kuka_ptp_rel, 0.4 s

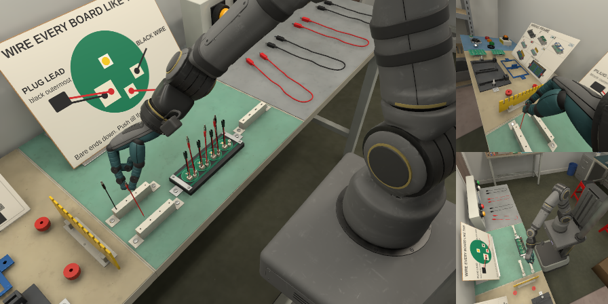R joints 14 17 34 123 68 26 -66, 411 243 157, -26 41 -88, 84 54 0, 0, tips 12 34 105, 14 48 106, 6 37 59. Torso joints 534. Base. Camera 18 404 635, 47 -49 -73, -75 -66 -4

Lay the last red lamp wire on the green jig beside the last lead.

PTP_REL {A1 3.28, A2 -1.04, A3 -0.76, A4 1.60, A5 1.28, A6 3.26, A7 -3.60}
